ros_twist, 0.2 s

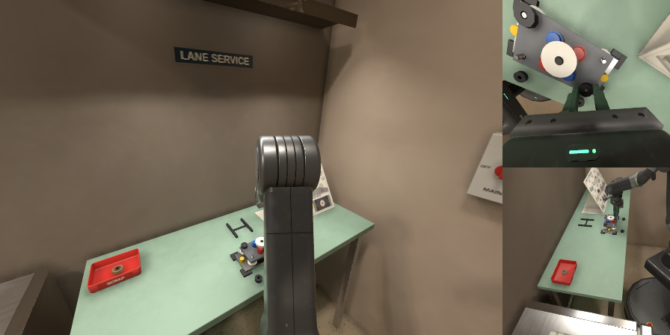R 546 99 59, 0 0 -100, 99 -15 0, 26. Base. Camera -80 27 606, 90 27 -35, 29 -96 0

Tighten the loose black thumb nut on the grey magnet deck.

twist: {linear: {x: 0.000, y: 0.000, z: 0.000}, angular: {x: -0.01, y: 0.00, z: -2.24}}
gripper: {position: 0.000}
cmd_vel: {linear: {x: 0.000, y: 0.000}, angular: {z: 0.00}}
